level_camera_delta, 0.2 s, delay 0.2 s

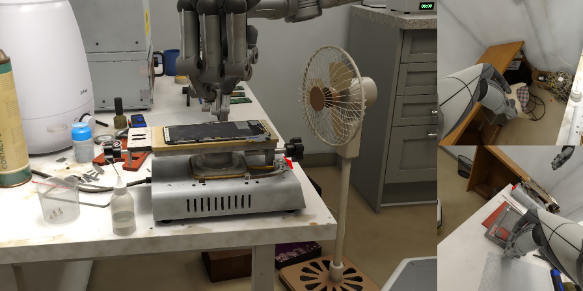R 0 314 910, 1 100 -7, 10 -7 -99, 0, tips 18 44 123, 21 56 124, 7 48 70, -11 45 62. L -1 118 418, 0 100 0, 49 0 87, 6, tips 17 -35 122, 19 -66 124, 7 -47 80, -11 -44 71. Camera 325, -1 38 93, 100 2 0

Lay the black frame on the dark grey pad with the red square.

R500501499500500500500t501506498i501495498m500500503r500499502 L500500500500500500499t500500500i500500500m500500499r500500500
